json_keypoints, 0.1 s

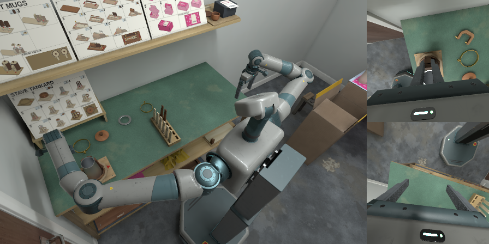R 336 -447 297, 0 0 -100, 0 100 0, 128. L 644 599 177, 0 2 -100, 99 -17 0, 21. Base. Camera -87 575 1226, 42 -46 -78, -69 -72 6
{"right": {"points": [336.1, -447.4, 416.5, 336.0, -521.4, 296.5, 335.9, -373.4, 296.5]}, "left": {"points": [643.4, 596.4, 296.8, 664.0, 595.7, 176.8, 623.5, 602.7, 176.8]}, "base": [0.0, 0.0, 0.000]}

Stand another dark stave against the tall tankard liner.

{"right": {"points": [336.3, -447.5, 416.3, 336.2, -521.4, 296.3, 336.1, -373.4, 296.4]}, "left": {"points": [643.4, 594.7, 295.1, 653.7, 595.3, 175.1, 633.9, 598.7, 175.1]}, "base": [0.0, 0.1, 0.000]}
